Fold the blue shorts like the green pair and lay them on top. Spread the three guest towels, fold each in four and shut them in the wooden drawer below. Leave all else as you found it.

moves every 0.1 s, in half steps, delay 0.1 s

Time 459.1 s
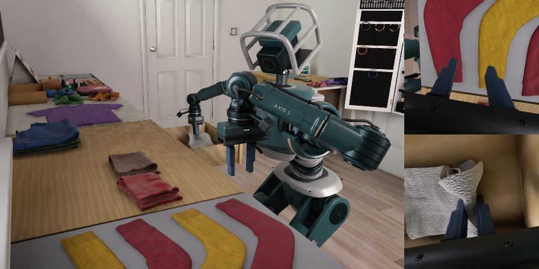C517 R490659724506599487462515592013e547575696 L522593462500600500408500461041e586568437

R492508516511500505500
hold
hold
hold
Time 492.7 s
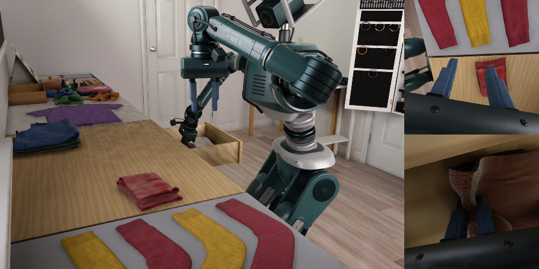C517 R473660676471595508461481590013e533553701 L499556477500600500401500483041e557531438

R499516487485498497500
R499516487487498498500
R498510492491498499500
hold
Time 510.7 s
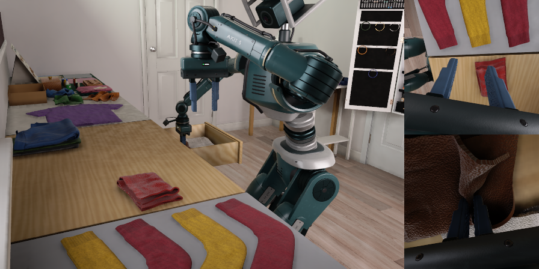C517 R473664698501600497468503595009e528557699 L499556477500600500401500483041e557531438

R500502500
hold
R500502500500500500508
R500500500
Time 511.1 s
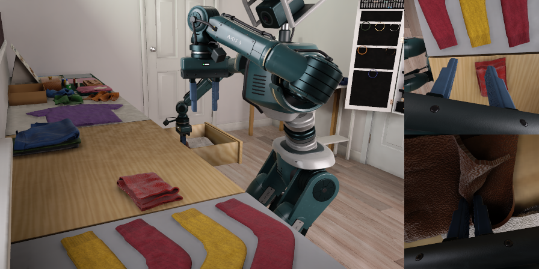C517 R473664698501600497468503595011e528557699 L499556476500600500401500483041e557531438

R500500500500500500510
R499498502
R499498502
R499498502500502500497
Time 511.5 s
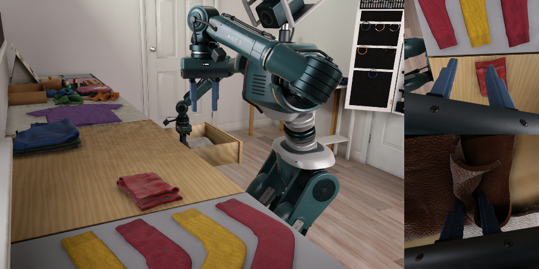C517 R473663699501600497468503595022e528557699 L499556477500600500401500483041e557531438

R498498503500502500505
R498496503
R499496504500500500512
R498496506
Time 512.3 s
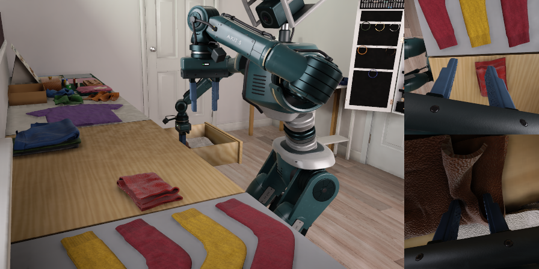C517 R473662701501600497468503595034e528557699 L499556477500600500401500483041e557531438

R493498524504500501500
R492498526
R493496524502500501500
R494494520502500501500
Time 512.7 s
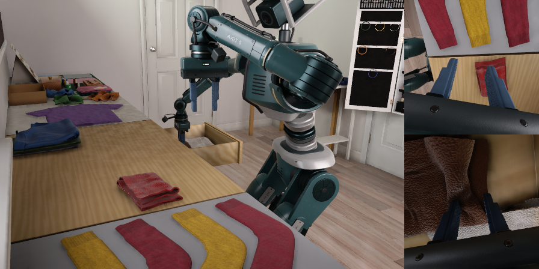C517 R471661706501600499469501595034e528557698 L499556477500600500401500483041e557531438

R497490515502498501503
R497484508501498503500
R498476506501498503503
R500468507499498502500
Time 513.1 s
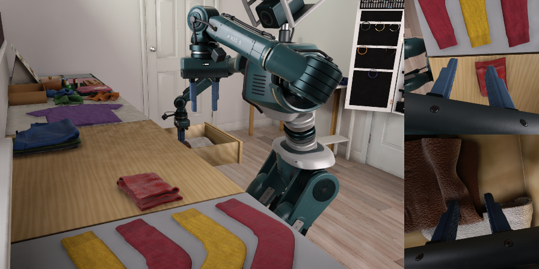C517 R470658709499600500467500595038e528556699 L499556477500600500401500483041e557531438

R501466506498496503500
R502466501
R503466499498498503506
R506468499497496505500
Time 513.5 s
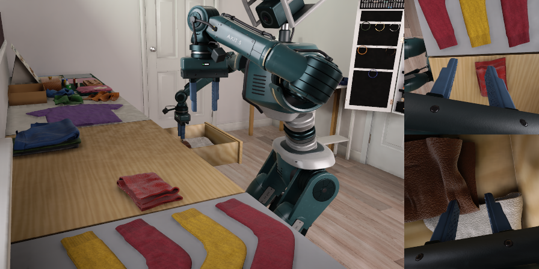C517 R470651710497600499465500594042e532552700 L499556477500600500401500483041e557531438

R509470494498496506503
R512470489498496506500
R514468485498496506503
R519470482497496505500
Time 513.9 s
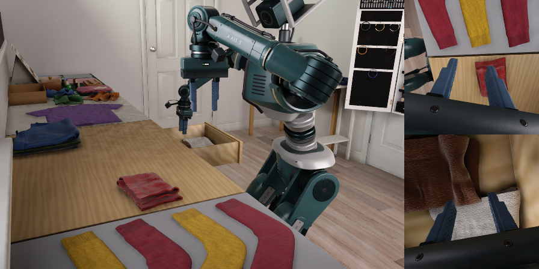C517 R473644709493600497463500593050e538546702 L499556477500600500401500483041e557531438

R522470478496496507503
R526468474496494507500e543474504
R528468473498494506503e542474501
R530468469498496506500
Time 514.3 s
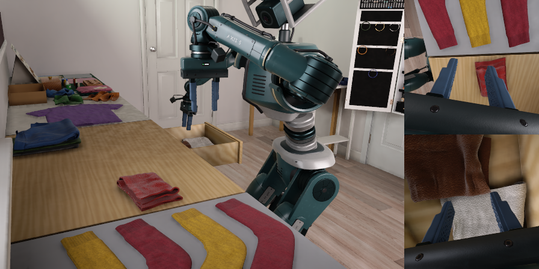C517 R478637703488599494459500591056e546540703 L499556477500600500401500483041e557531438

R531472468497496505500
R518482480
hold
R500500500
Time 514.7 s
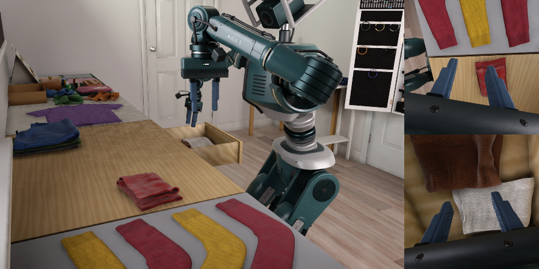C517 R483632698485599493457500590056e553534703 L499556476500600500401500483041e557531438

hold
R502500497
R503504481502502501500
R504508462503502502500
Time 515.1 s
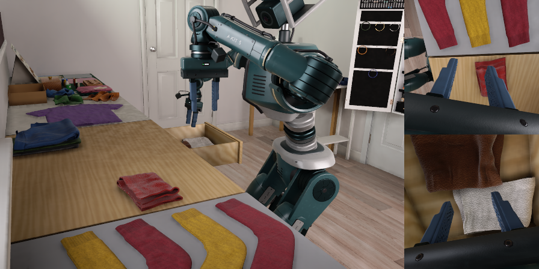C517 R483632698485599493457500590056e553534703 L499556477500600500401500483041e557531438

R504508454
R504510454503500502503
R500512460504502501500
R499512461504502501500
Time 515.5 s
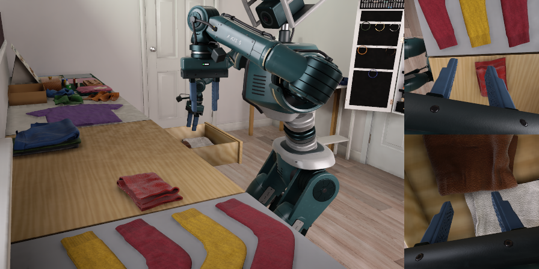C517 R484634688483599496458497591059e552533703 L499556477500600500401500483041e557531438

R500514464
R498514470503502502500
R498516474
R497518476503502499500
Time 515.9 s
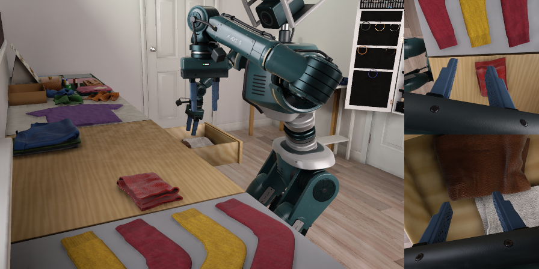C517 R484637681483598499460494591059e549535703 L499556477500600500401500483041e557531438

R494518480504502501500
R493520481504500501503
R492522483503500499500
R489524483503502499500
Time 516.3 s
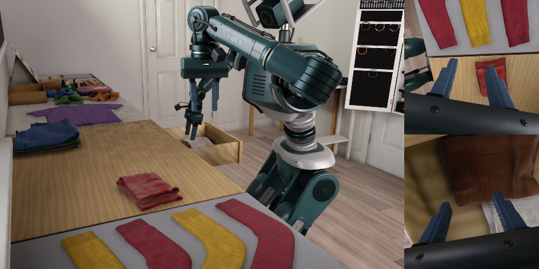C517 R483641676483598501460492591062e545539703 L499556477500600500401500483041e557531438

R489526483
R487526487502502501500
R485528490503502502500
R486526493504502501500
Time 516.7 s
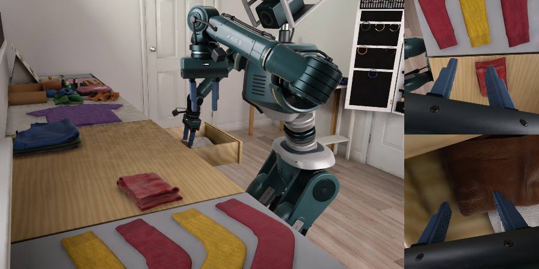C517 R480647673482598503462490592062e540544702 L499556477500600500401500483041e557531438

R491516496
hold
hold
hold
hold
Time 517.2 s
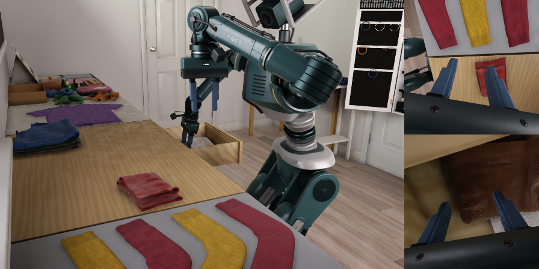C517 R479650672483598505462488592062e537548702 L499556477500600500401500483041e557531438

R498512496
R496524495500498500500
R497530493
R499528494
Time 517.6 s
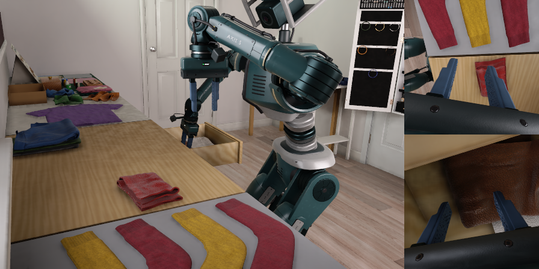C517 R478653671482598505462488592062e535549701 L499556477500600500401500483041e557531438

R498524496
R498522496
R499522497
R498520499
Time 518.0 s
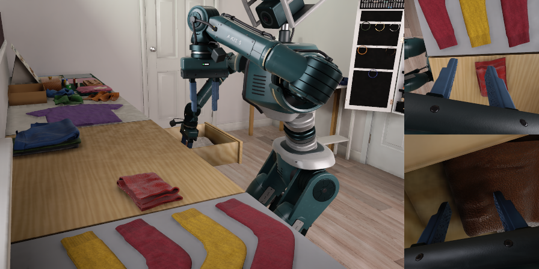C517 R478659670483598505462489592062e533553700 L499556477500600500401500483041e557531438

R498518499
R498518499
R498516499
R498514499
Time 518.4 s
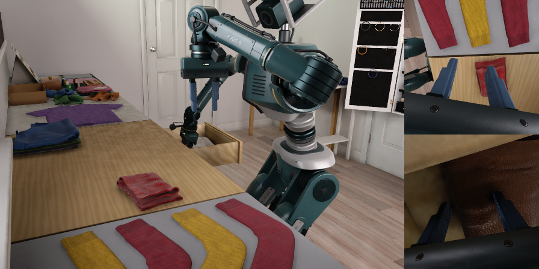C517 R477663670483598505462489592062e531556700 L499556477500600500401500483041e557531438

R500508500
hold
R500500500
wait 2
R500504500
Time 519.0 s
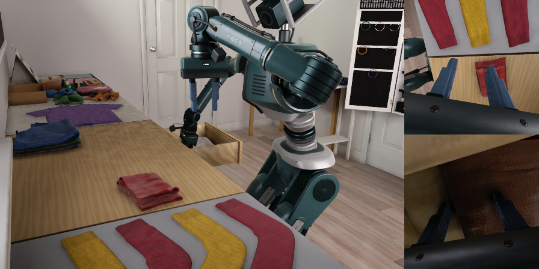C517 R477664670483598505462488592062e530557699 L499556477500600500401500483041e557531438

R500506500
R500508500
R500508500
R500508500
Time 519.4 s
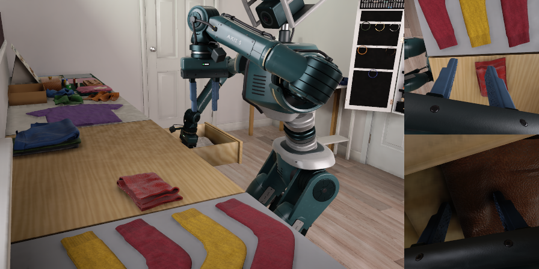C517 R477666670482598505462488592062e530558699 L499556477500600500401500483041e557531438

R500508500
R500500500
hold
hold
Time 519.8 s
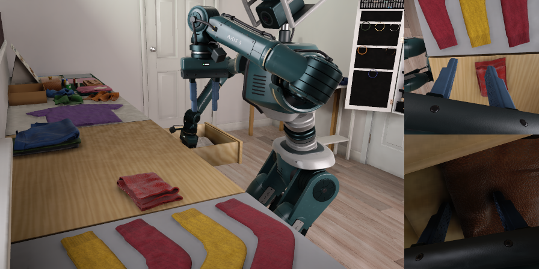C517 R477666670482598505462488592062e529558699 L499556476500600500401500483041e557531438

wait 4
R497504501
R497504501500500500500
R500504500502500501500
R500504500
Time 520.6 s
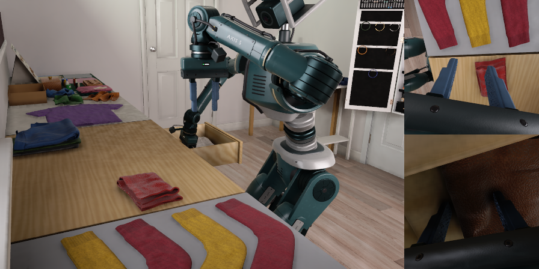C517 R477666670482598506462488592062e529558699 L499556476500600500401500483041e557531438

R500506500
R500506500502500501500
hold
R500504500500500500496
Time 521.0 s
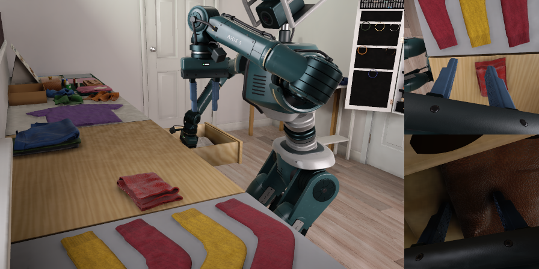C517 R477667670481598507462486591062e529559699 L499556476500600500401500483041e557531438

R499506502
R498506503500498500492
R499504502
R499506502500500500495
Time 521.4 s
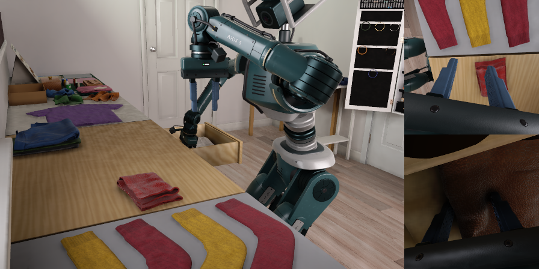C517 R477667671481598508462485591054e529559699 L499556476500600500401500483041e557531438

R498506503502500501500
R499506502503500499496
R498506503
R499506502502500501495
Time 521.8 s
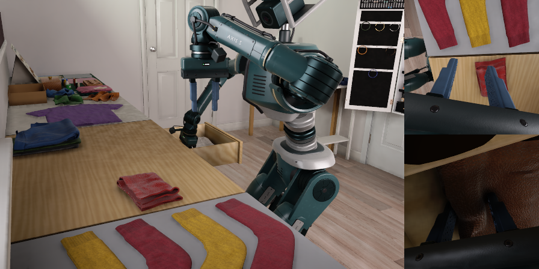C517 R476667672481598510462483591046e529559698 L499556476500600500401500483041e557531438

R498504503
R499506502502498501495
R498506503
R499506502502500501496
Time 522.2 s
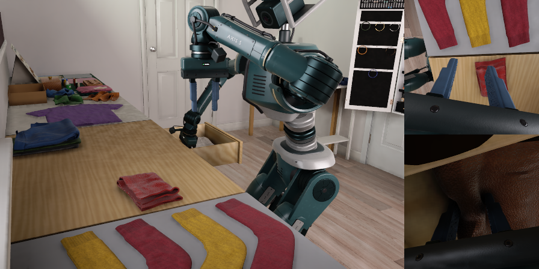C517 R476667672479597513462480590037e529559698 L499556476500600500401500483041e557531438

R498506503503500502500
R498506503503500502495
R498506503504500501500
R498506503504498501494
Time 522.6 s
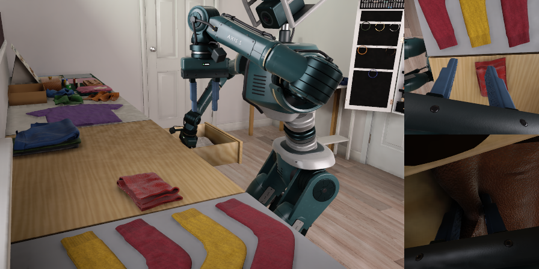C517 R475667673478596516463477590030e529560698 L499556476500600500401500483041e557531438

R499504504503498502500
R499506504502500501495
R498506506
R498504506498500499493
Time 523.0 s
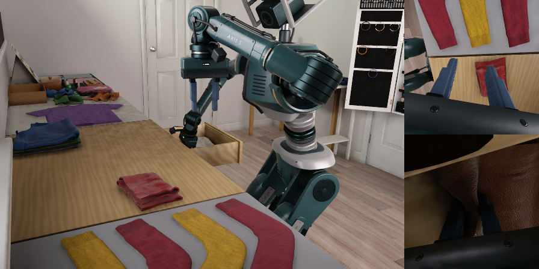C517 R475666674477596518462474589023e528560698 L499556476500600500401500483041e557531438

R497504508
R499506509500500500493
R499506509
R500506507500500500492
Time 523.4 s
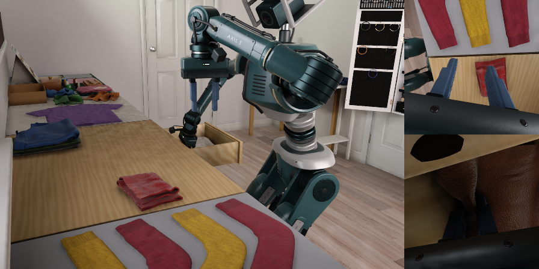C517 R474666675477596517462475589016e529559698 L499556476500600500401500483041e557531438

R499504509
hold
R500506507501500498500
R501506506501500498493
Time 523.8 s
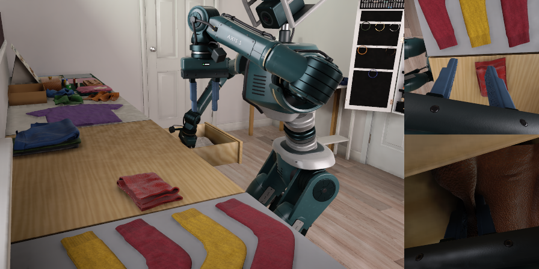C517 R474666675476596517463475589014e529559698 L499556476500600500401500483041e557531438

hold
hold
R502508504
hold
hold
hold
R502506504
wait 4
R502496497
R506490494498502499500
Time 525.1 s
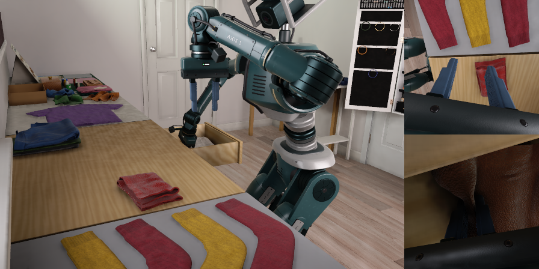C517 R474666676476596518462474589012e529559698 L499556476500600500401500483041e557531438

R508488491
R509484489498502499500
R509482489498502499500
R509484489498502499500
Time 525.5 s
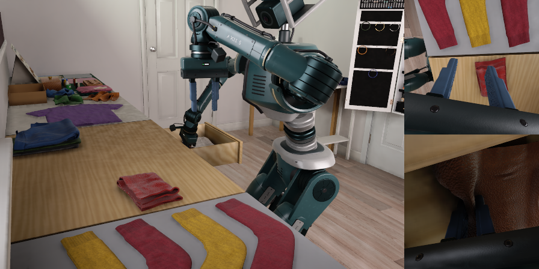C517 R476663674477596517463475590012e530557699 L499556477500600500401500483041e557531438

R510486488498502499500
R513486487
R515486488
R518486488
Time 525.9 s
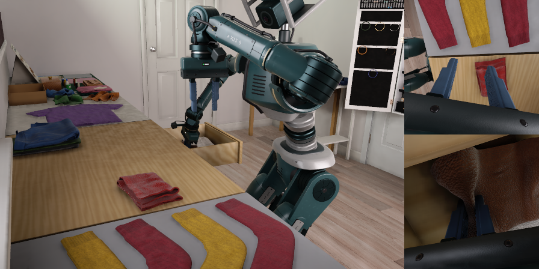C517 R478659672478596516464477590012e532555700 L499556477500600500401500483041e557531438

R518488488
R519488489
R520488492
R520488494
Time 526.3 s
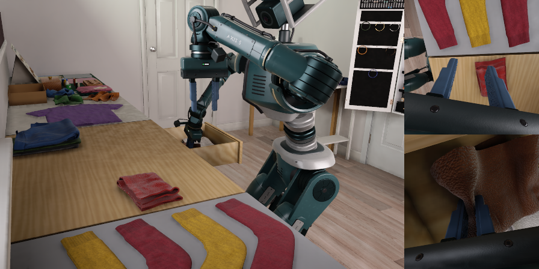C517 R482656669478596516464476590012e533553701 L499556477500600500401500483041e557531438

R520486499498500499500
R518482502497500498500
R519480500
R519478503498500499500
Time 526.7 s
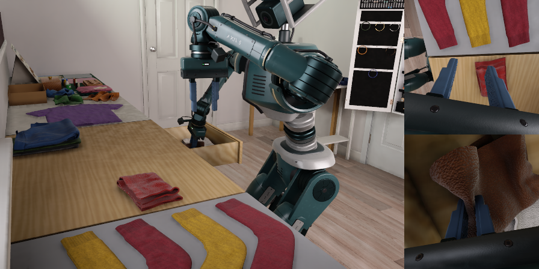C517 R486653669479597515464478591012e536549702 L499556477500600500401500483041e557531438

R519478503498500499500
R516476501497500498500
R513472502497500498500
R509470501496500499500
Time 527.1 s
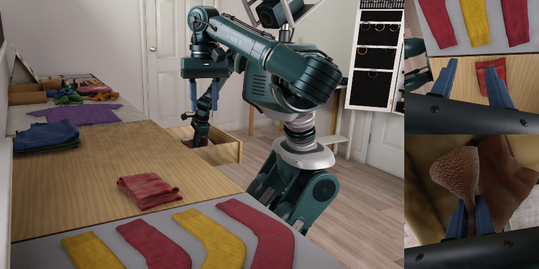C517 R491648669480597514464479591012e540544702 L499556477500600500401500483041e557531438

R507468500496500499500
R508464503497500498500
R507458504497500498500
R505456503497500498500
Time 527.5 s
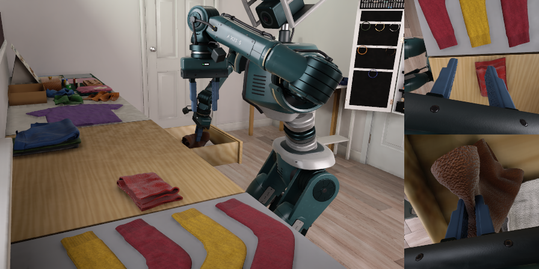C517 R492641670481597511463482591012e545538703 L499556477500600500401500483041e557531438

R503454502495498497500
R503452502
R504452501496500499500e537474495
R502452501494500498500e535478494
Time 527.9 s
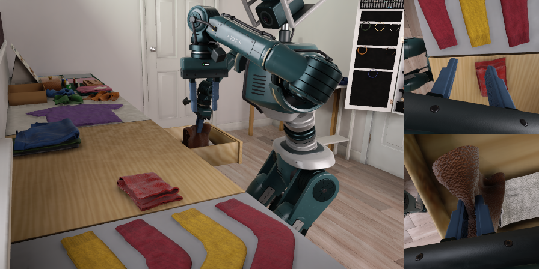C517 R493630670482598509462485591012e551530702 L499556477500600500401500483041e557531438

R500446500495500497500
R499442497495500497500
R498436496492500497500
R498430496
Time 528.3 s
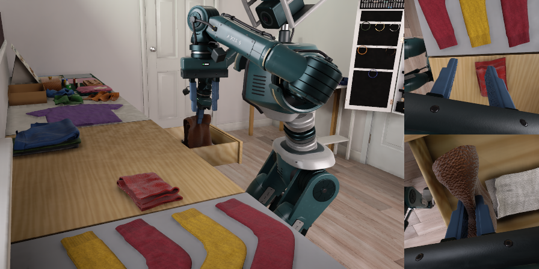C517 R494619670483598505462489592012e558525701 L499556477500600500401500483041e557531438

R499428494495498497500
R497430493493498496500
R494430494492500497500
R496438495494500498500
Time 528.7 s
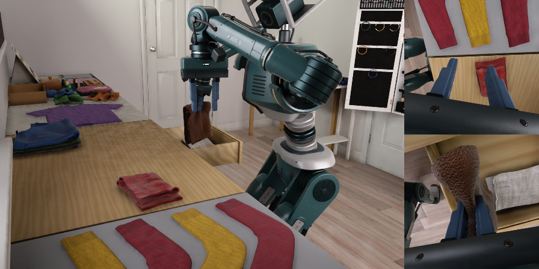C517 R493603669485599501461493592012e565521698 L499556477500600500401500483041e557531438

R498464496
R498490499498500499500
hold
R500500500
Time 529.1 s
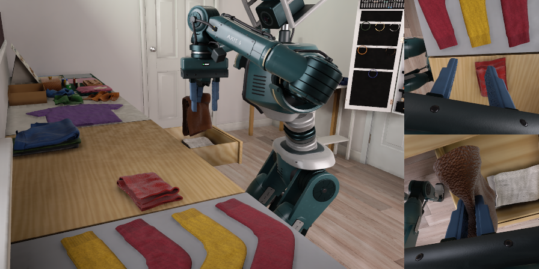C517 R493594669486599498461496592012e567520698 L499556477500600500401500483041e557531438

hold
hold
hold
R498480496497500498500e502510504
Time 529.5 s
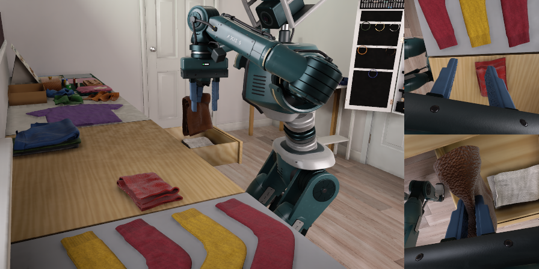C517 R493594669486599498461496592012e567520698 L499556477500600500401500483041e557531438

R496460492494500498500
R496462492492498497500
R495476489
R492486483494500498500
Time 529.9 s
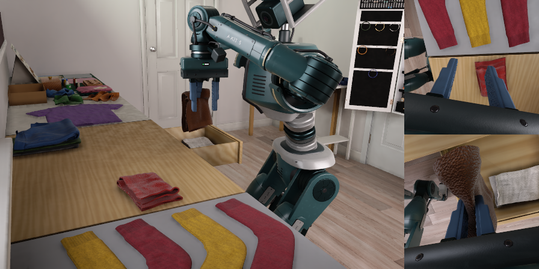C517 R492588667487599495460499592012e568521698 L499556477500600500401500483041e557531438

R490492475492500497500
R485494464492498497500
R483496450495498497500
R480498439495498497500
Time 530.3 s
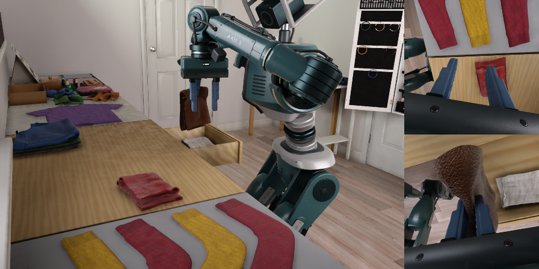C517 R490585662489599491460504591012e563523700 L499556477500600500401500483041e557531438

R477498430492498497500
R475498421492498497500
R474498416494498498500
R475498411494500498500
